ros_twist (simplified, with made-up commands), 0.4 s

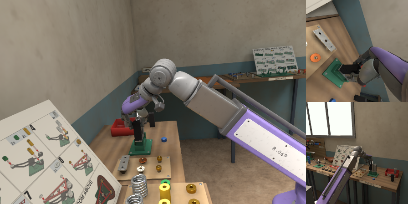R 564 -283 930, -14 -45 -88, 96 -29 0, 23, tips 15 27 123, 24 65 123, 6 65 123, -8 29 65, -17 30 56. Base. Camera 632 365 1181, -20 -94 -26, -97 23 -9

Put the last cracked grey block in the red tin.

twist: {linear: {x: 0.000, y: 0.000, z: 0.000}, angular: {x: 0.00, y: 0.00, z: 0.00}}
gripper: {position: 0.043}
thumb: {thumb_x: 0.000, thumb_y: -0.020, thumb_z: 0.000}
index: {index_x: 0.000, index_y: 0.025, index_z: 0.000}
middle: {middle_x: 0.000, middle_y: 0.026, middle_z: 0.000}
ring: {ring_x: -0.002, ring_y: 0.002, ring_z: 0.018}
little: {little_x: -0.005, little_y: 0.000, little_z: 0.016}
cmd_vel: {linear: {x: 0.000, y: 0.000}, angular: {z: 0.000}}
